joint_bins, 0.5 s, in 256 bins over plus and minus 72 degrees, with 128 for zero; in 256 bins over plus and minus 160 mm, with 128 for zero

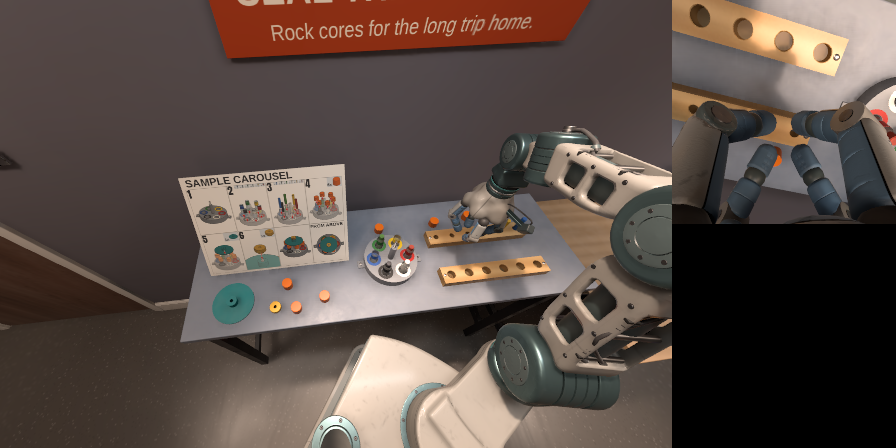R joints 23 -49 8 113 0 59 -72, 514 82 141, -1 0 -100, -14 99 0, 27, tips 0 -23 158, 22 0 158, 0 23 157, -23 0 157. Torso joints 553. Base. Head 31 55. Camera 2 200 714, 49 29 -82, 51 -86 0

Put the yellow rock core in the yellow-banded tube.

130 152 154 94 127 136 120 43 128 128 128 128 128 128 128 128 128 128 128 128 128 128 128 128 128 128
